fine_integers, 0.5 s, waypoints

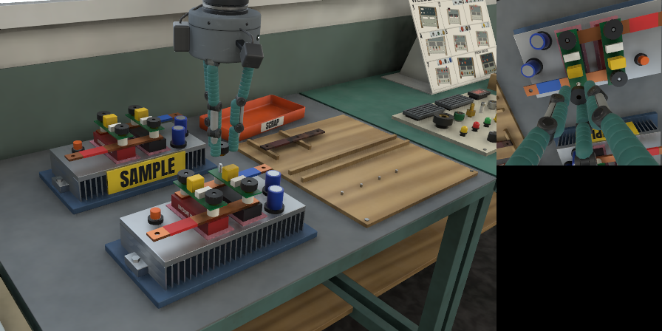R 379 -456 155, 0 1 -100, 87 50 1, 23. Camera 829 139 494, -58 -68 -45, -78 63 6
37926,-45619,15456,-15684,-27185,-211,2272

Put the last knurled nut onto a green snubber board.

37935,-45642,12787,-15673,-27187,-195,1723
